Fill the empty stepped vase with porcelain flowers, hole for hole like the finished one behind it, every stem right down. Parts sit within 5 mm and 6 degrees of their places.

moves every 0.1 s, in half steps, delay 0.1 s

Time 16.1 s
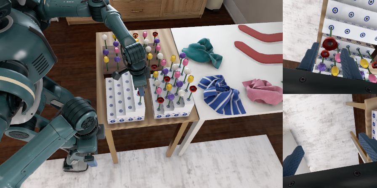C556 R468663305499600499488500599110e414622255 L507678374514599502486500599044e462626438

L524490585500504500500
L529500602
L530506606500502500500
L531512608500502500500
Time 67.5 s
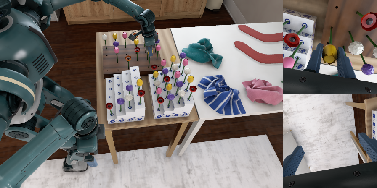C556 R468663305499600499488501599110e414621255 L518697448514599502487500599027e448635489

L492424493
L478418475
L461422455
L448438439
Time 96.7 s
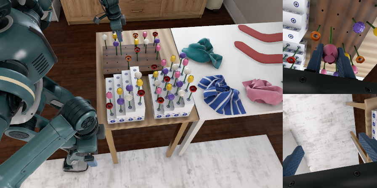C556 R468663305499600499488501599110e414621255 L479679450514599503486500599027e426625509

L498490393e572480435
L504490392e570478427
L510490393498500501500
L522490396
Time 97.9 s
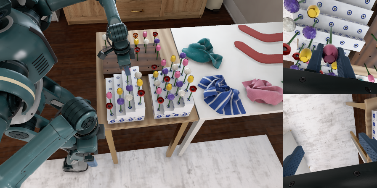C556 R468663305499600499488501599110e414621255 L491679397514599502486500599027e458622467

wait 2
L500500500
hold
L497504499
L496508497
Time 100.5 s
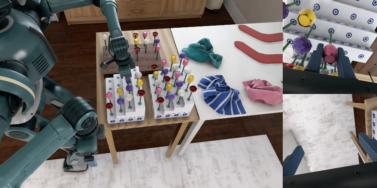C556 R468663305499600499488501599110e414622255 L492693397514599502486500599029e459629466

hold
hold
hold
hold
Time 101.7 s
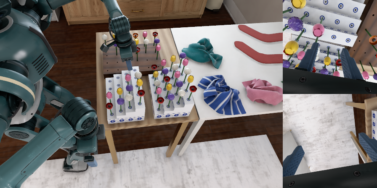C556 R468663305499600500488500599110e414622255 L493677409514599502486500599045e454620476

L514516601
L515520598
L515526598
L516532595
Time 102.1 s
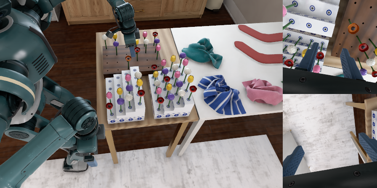C556 R468663305499600499488500599110e414622255 L496679431514599502486500599045e445624492

L517540593
L518546590
L516546578
L514544562
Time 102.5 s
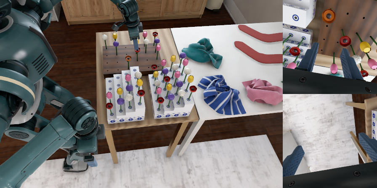C556 R468663305499600499488500599110e414622255 L500688452514599502486500599045e437629501

L509536538
L503528519
L501514506e498496501
Le500494500
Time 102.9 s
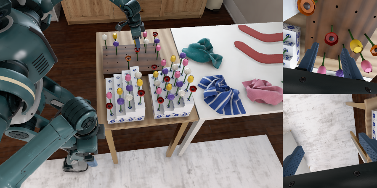C556 R468663305499600499488500599110e414622255 L501696461514599502486500599045e434633504

hold
hold
L500528500
L500552500
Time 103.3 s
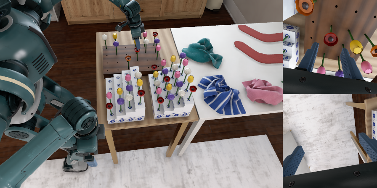C556 R468663305499600499488501599110e414621255 L502696461514599502486500599045e434632504

L500556500
L500544500
L499524498
hold
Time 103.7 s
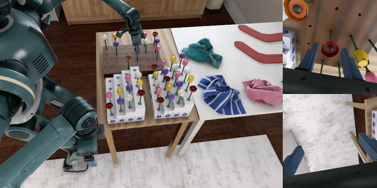C556 R468663305499600499488501599110e414621255 L501707461514599502486500599045e435636504

L500500500
L500500500500502500480
hold
hold
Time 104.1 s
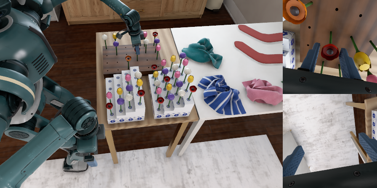C556 R468663305499600499488501599110e414621255 L501708461514599502487500599035e435637503

hold
hold
hold
L500484500500500500490
L500470500
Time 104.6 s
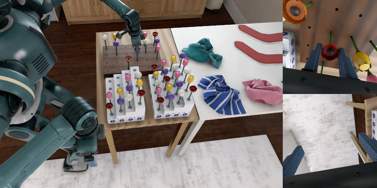C556 R468663305499600499488501599110e414621255 L501708461514599502487500599032e435637503

L500462500
L500462500
L500462500
L497464499
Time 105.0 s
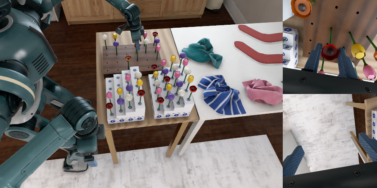C556 R468663305499600499488501599110e414621255 L501699461514599502487500599032e434634504

L489460497
L476456492
L449462479
L422470466e470480520
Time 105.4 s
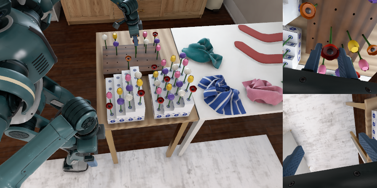C556 R468663305499600499488501599110e414621255 L498690460514599502487500599032e432631505

L412478456
L415482445
L435486428
L456488410
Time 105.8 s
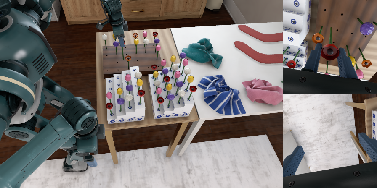C556 R468663305499600499488501599110e414621255 L480686449514599502486500599032e427628509

L476488398
L492488394e570482436
L505490393e571480425
L512492397
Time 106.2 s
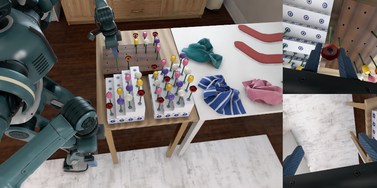C556 R468663305499600499488501599110e414621255 L475683427514599502486499599032e440625498

L513492396
L515494400
L514498409
L511504426
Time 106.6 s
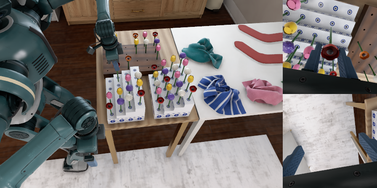C556 R468663305499600499488501599110e414621255 L479682405514599503486499599032e453622479

L506514452
L505522475
L503528492
L501528497
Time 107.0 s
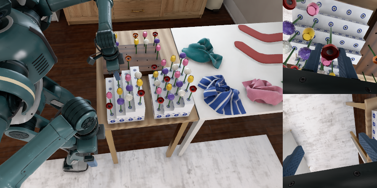C556 R468663305499600499488501599110e414621255 L480685396514599502486500599032e458624468

L500518500
hold
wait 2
L497502499
L497506499
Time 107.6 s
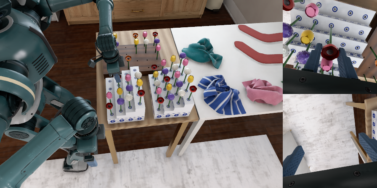C556 R468663305499600499488501599110e414622255 L480688396514599502487500599032e458626468

L497510499
L500510500
L500510500
L500512500
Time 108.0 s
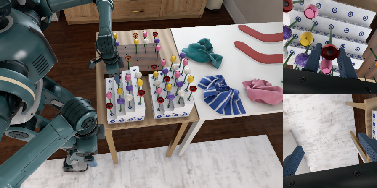C556 R468663305499600499488500599110e414622255 L480690396514599502487500599032e458627468

L500512500
L500512500
L500510500
L500510500
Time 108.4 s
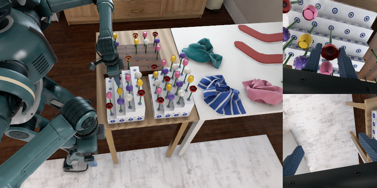C556 R468663305499600499488501599110e414622255 L480693396514599502487500599032e458628468

L500512500
L502512499
L502510499
L502510499
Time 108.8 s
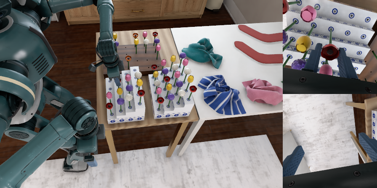C556 R468663305499600499488501599110e414622255 L480695396514599502487500599032e459630468

L500512500
L500512500
L500512500
L501510502
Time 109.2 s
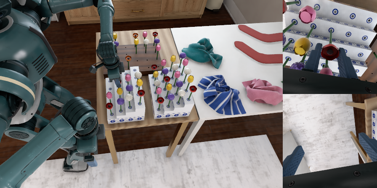C556 R468663305499600499488501599110e414622255 L480697396514599502487500599032e459631467

L503510501
L502510499500500500510
L500508500500500500507
hold
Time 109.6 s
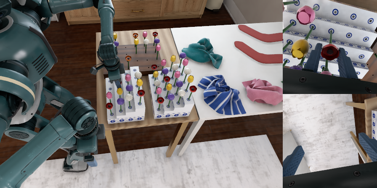C556 R468663305499600499488501599110e414622255 L480700396514599502487500599032e459632467

hold
hold
hold
hold
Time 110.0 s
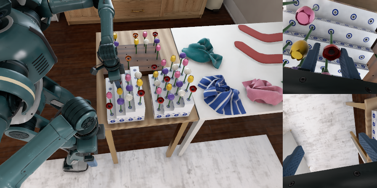C556 R468663305499600499488501599110e414622255 L480700396514599502487500599039e459633467

L500472500
L499442503500500500505
L498432513
L492440527
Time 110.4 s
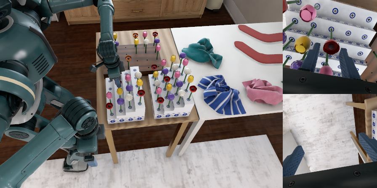C556 R468663305499600499488500599110e414622255 L480694396514599502486500599039e459629468

L486456559
L480474587
L476488601e449492592
L472498602e440496592
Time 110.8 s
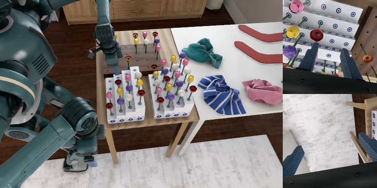C556 R468663305499600500488500599110e414622255 L477684408514599502487500599044e453624480

L472504602e432504590
L472508602e425510584
L470510602e416508580
L470510602
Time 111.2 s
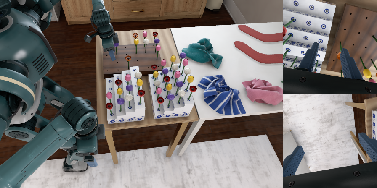C556 R468663305499600500488500599110e414622255 L471685430514599502487500599044e438625500

L469512600
L466516599
L466518599
L466518599
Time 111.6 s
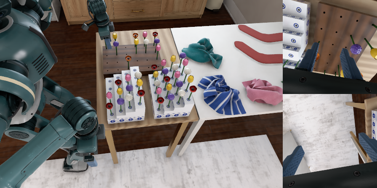C556 R468663305499600500488500599110e414622255 L464687452514599501487500599044e416629515

L468518598
L469520595502498499500
L470520585
L475520569
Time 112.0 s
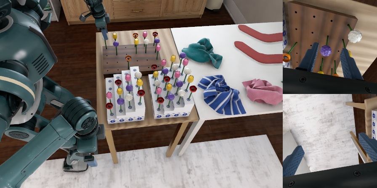C556 R468663305499600500488500599110e414622255 L457691473514599501486501599044e392633521

L486520546
L492518524
L498512510
L499504503
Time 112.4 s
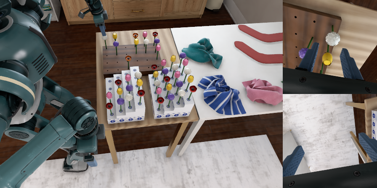C556 R468663305499600499488500599110e414622255 L453696484514599502486500599044e381635522

hold
hold
hold
hold
L502526499
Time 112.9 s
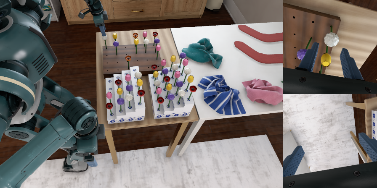C556 R468663305499600499488501599110e414621255 L453696484514599502486500599044e380635522

L502552499
L500556500
L500546500
L500526500
